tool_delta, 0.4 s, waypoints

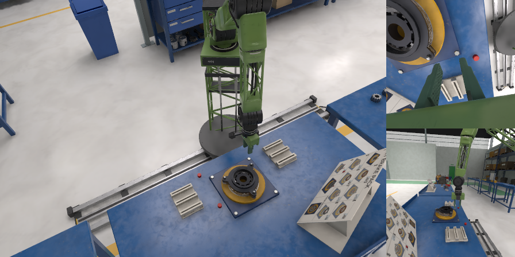R 156 1083 818, 0 100 -1, -36 0 93, 34. Base. Camera 1212, -8 74 67, 99 10 0

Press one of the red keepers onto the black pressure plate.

R441577595499500500500
